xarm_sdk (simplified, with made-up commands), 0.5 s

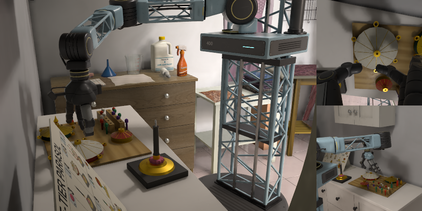R 816 -2 900, -1 1 -100, -21 -98 0, 33, tips 0 -30 157, 30 119 162, 0 27 160, -30 124 157. Base. Camera 1204 898 1283, -58 -76 -30, -79 61 -2
arm.set_servo_cartesian([816.5, -2.2, 900.0, -179.7, 0.4, -12.0])
arm.set_gripper_position(187)
arm.move_thumb(0.0, -29.7, 157.4)
arm.move_index(30.3, 118.9, 162.0)
arm.move_middle(0.0, 27.0, 160.0)
arm.move_ring(-30.3, 124.5, 157.3)
base.move(0.0, 0.0, 0.0)

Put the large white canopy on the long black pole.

arm.set_servo_cartesian([833.6, -32.0, 872.7, -179.6, -0.1, -15.1])
arm.move_thumb(0.0, -29.6, 157.5)
arm.move_index(30.3, 124.5, 156.4)
arm.move_middle(0.0, 26.9, 160.1)
arm.move_ring(-30.3, 123.9, 157.9)
